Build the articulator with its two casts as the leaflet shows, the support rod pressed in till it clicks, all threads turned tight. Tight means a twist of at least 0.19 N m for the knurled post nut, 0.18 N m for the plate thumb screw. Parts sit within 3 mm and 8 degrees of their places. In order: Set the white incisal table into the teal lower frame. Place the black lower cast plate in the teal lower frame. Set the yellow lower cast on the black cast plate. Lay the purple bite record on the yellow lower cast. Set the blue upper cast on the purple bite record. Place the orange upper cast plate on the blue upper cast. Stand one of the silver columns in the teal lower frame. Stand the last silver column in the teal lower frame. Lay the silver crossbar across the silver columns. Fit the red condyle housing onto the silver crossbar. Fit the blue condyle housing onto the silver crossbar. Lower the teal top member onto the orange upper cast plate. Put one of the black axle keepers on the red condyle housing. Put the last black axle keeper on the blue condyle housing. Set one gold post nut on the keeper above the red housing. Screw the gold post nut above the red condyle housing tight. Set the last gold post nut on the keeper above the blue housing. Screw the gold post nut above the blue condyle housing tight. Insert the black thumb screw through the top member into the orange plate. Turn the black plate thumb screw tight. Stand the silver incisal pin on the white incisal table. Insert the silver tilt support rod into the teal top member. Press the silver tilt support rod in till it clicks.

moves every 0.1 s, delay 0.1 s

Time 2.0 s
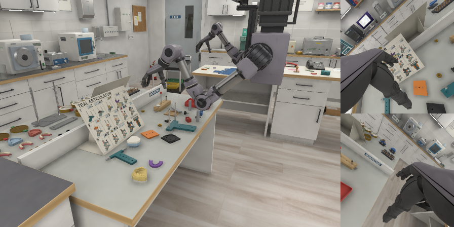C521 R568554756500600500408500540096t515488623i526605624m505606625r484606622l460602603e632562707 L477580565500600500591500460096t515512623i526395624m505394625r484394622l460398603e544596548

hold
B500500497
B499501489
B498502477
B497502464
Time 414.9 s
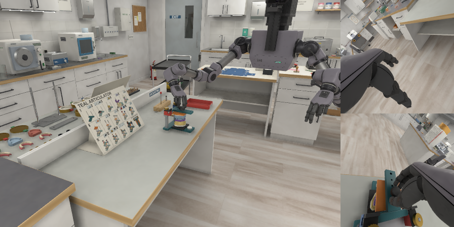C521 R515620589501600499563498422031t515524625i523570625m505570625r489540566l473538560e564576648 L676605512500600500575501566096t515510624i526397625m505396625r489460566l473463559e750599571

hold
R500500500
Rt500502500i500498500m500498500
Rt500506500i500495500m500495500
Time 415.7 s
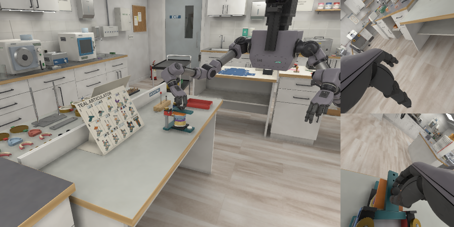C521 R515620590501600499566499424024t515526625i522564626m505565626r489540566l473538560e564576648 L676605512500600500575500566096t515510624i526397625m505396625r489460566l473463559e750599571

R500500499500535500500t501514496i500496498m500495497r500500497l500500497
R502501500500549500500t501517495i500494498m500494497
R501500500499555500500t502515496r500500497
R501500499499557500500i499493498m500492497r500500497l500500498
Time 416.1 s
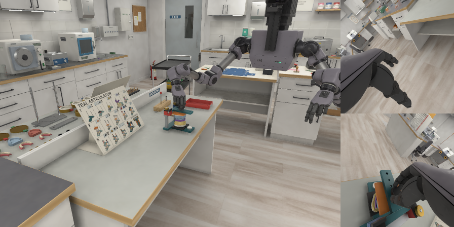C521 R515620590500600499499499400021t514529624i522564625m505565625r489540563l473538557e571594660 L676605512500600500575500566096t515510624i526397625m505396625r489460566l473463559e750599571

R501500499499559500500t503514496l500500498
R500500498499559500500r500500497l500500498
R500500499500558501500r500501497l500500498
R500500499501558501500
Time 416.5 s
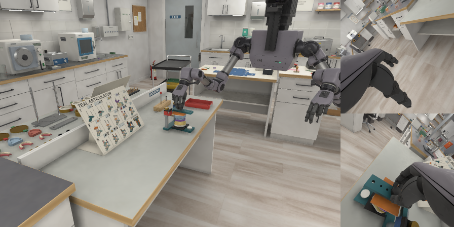C521 R515620589499600498432498427021t514529624i522564625m505565625r489540559l473538555e587604656 L676605512500600500575500566096t515510624i526397625m505396625r489460566l473463559e750599571

R499500499501558500500t503514496r500501497l500501498
R499500499501557500500
R500500499501558500500
R500500499502558500500r500501499l500501498
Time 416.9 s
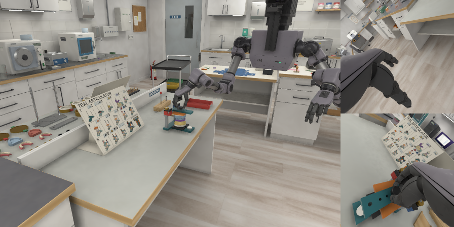C521 R514620589499600498400499501021t515529624i522564625m505565625r488541557l473539553e596600641 L676605512500600500575500566096t515510624i526397625m505396625r489460566l473463559e750599571

R499500499502559500500
R499499500502555500500
R500499500501548500500
R500499500501531500500
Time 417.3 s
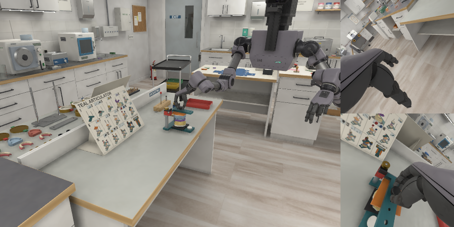C521 R514620589499600500430499571021t515529624i522564625m505565625r488542556l472540551e590584628 L676605512500600500575500566096t515510624i526397625m505396625r489460566l473463559e750599571

R500499501501512500500
Rt502512497i500494499m500494498r500501500l500501500
Rt502510498i500495499m500495499
Rt501508498i500496499m500496499
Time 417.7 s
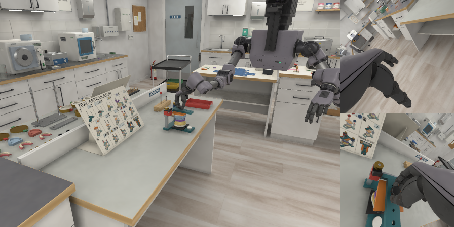C521 R514620589499600501438498578021t516528624i522564625m505565625r488543556l472541551e588581626 L676605512500600500575500566096t515510624i526397625m505396625r489460566l473463559e750599571

R500500500t500503499i500498499m500498499
R500500500500498500500t500501500i500500499m500500499r500499500l500499500
R501500500500483500500t500500499i500501500m500501500
R501500500500465500500t500500499i500501500m500501500
R501501500500452500500t500499500i500501500m500501500
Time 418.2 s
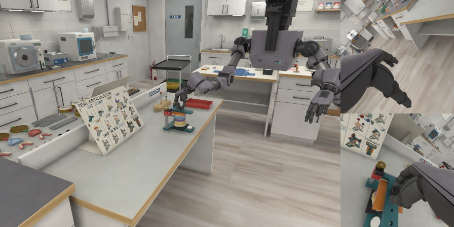C521 R514620589499600501416498554024t516527624i522566625m505566625r488542556l472540551e592588630 L676605512500600500575500566096t515510624i526397625m505396625r489460566l473463559e750599571

R501501500500445500500t500497500i500503500m500503500
R501500501500442500500m500503500
R501500501500442500500
R500499500500441500500r500499504l500499504
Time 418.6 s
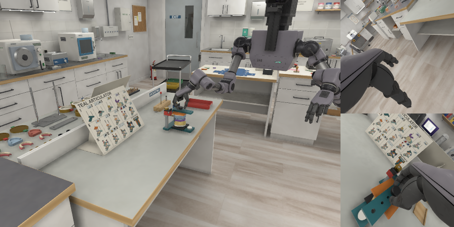C521 R515620589499600500403499475030t515524624i522569625m505569625r488542556l472540551e596602644 L676605512500600500575500566096t515510624i526397625m505396625r489460566l473463559e750599571

R500500500499441500500r500499505l501498505
R500500500499441500500i500501500r500499505l501498506
R501500501499442500500r500499506l500499505
R501500500500442499500r500499505
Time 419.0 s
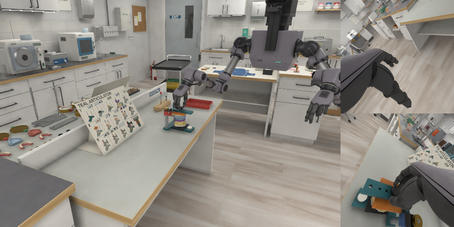C521 R515620589498600499455498411030t516524624i523570625m505569625r489540563l473537558e585603658 L676605512500600500575500566096t515510624i526397625m505396625r489460566l473463559e750599571

R500500501500441499500
R498499501499442498500l500500501
R499499501500442498500r500500501
R499498500500447499500
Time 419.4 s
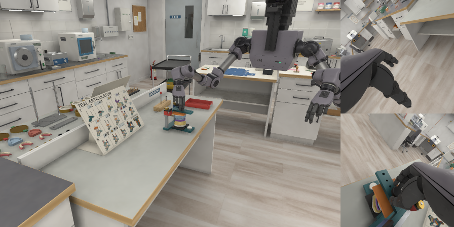C521 R515620590500600499527499404030t516524624i523570625m505569625r489540566l473537559e569590658 L676605512500600500575500566096t515510624i526397625m505396625r489460566l473463559e750599571

R499499500500454499500
R500499501500469499500
R501498500500487499500
hold
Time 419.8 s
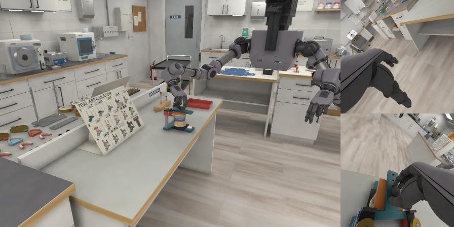C521 R515620590501600499567498426030t516524624i523570625m505569625r489540566l473537559e563575647 L676605512500600500575500566096t515510624i526397625m505396625r489460566l473463559e750599571

hold
R500500500500501500500m500499500
Rt499503500i500496500m500495500
R500501501500501500500t499507500
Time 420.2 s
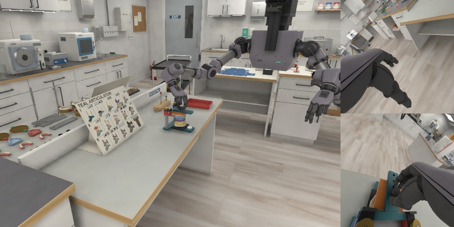C521 R515620590501600499567498426029t515524624i522569625m505568625r489540566l473537559e563575647 L676605512500600500575500566096t515510624i526397625m505396625r489460566l473463559e750599571

R499500500500504500500t500504500i500496500m500495500
R499500500500519500500t500498500i500496500m500495500
R500500499500537500500i500496500m500499499
R502501500500549500500t500501500i500501500m500499499
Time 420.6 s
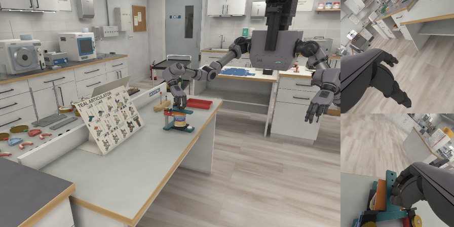C521 R515620589501600499544499410024t515525624i522564625m505564626r489540566l473537559e566585654 L676605512500600500575500566096t515510624i526397625m505396625r489460566l473463559e750599571

R501501500500555500500t501507499i500499499m500497498r500500499l500500499
R501500500499558500500t501513498i500497499m500493498r500500497l500500498
R500500499499559501500t501515496i500494498m500491497l500500497
R500500499500559501500t501513497r500500497
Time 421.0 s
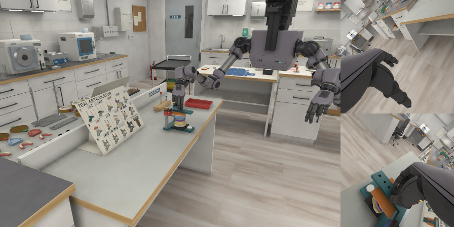C521 R515620589500600498465498406021t515528624i522564625m505565625r489540564l473537558e580601661 L676605512500600500575500566096t515510624i526397625m505396625r489460566l473463559e750599571

R500500499500558500500i500494499m500491497r500500497l500500498
R500500499500559500500l500500498
R499500499501558501500r500500497l500500498
R500500500502559501500r500500497l500500498
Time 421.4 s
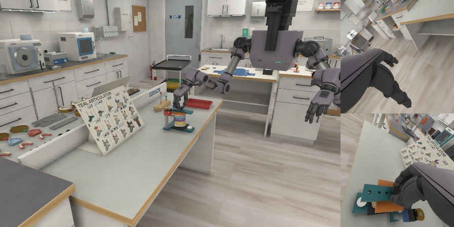C521 R514620589499600498404498472021t515529624i522564625m505565626r489540560l473537555e594604649 L676605512500600500575500566096t515510624i526397625m505396625r489460566l473463559e750599571

R500500500502559500500
R500500500501559500500r500501497l500501498
R499500500501558500500
R500500500501554500500
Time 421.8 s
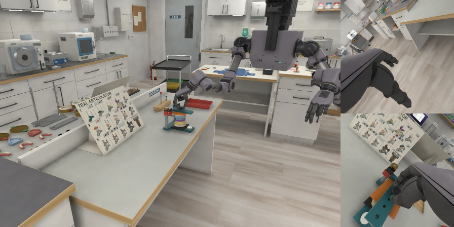C521 R514620589499600500410499544021t515528624i522564625m505565626r488541557l473538553e594593634 L676605512500600500575500566096t515510624i526397625m505396625r489460566l473463559e750599571

R500500500501547500500t501513496r500501499l500501499
R500500500501528500500
hold
Rt501511497i500495498m500492497r500501499l500501499
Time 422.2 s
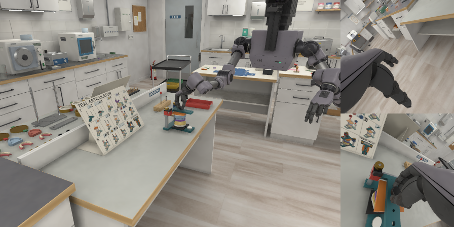C521 R514620589499600502438498578021t515529624i522564625m505565626r488542556l472539552e588580626 L676605512500600500575500566096t515510624i526397625m505396625r489460566l473463559e750599571

Rt501509498i500496499
Rt501507498i500497499m500494498r500501500
Rt500503500i500499500m500498500r500500501
R501500500500497500500t499500500i500500501m500501500r500499501l500499501
R501500500500481500500t500499500i500501500
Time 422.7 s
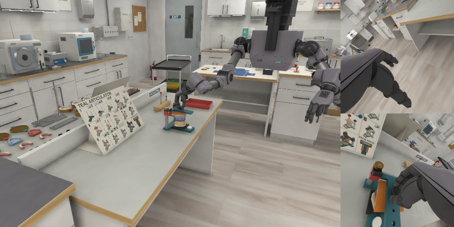C521 R514620589499600502437498577023t515527624i522565626m505565626r488542556l472540551e588581626 L676605512500600500575500566096t515510624i526397625m505396625r489460566l473463559e750599571

R501501500500464500500i500501500m500501500
R502501501500451500500i500501499
R501500500500444500500t500497500i500503500m500503500
R501500501500442500500i500503500m500504500
